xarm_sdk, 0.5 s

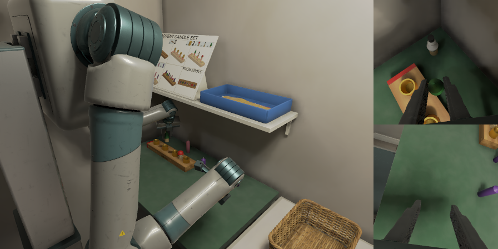R 336 -213 97, 18 47 -87, 98 1 21, 59. L 593 348 74, 23 44 -87, 88 -47 0, 30. Base. Camera -149 -649 705, 61 68 -41, 74 -67 0
right.set_servo_cartesian([336.0, -213.1, 96.6, 166.7, -27.2, 96.5])
right.set_gripper_position(391)
left.set_servo_cartesian([593.3, 347.8, 74.1, -179.9, -29.9, 61.9])
left.set_gripper_position(200)
base.move(0.0, 0.0, 0.0)

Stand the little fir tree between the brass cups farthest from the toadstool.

right.set_servo_cartesian([336.1, -213.0, 96.7, 166.7, -27.2, 96.5])
left.set_servo_cartesian([546.5, 342.7, 70.6, -179.8, -29.8, 72.9])
left.set_gripper_position(0)
base.move(-0.1, 0.0, 0.0)
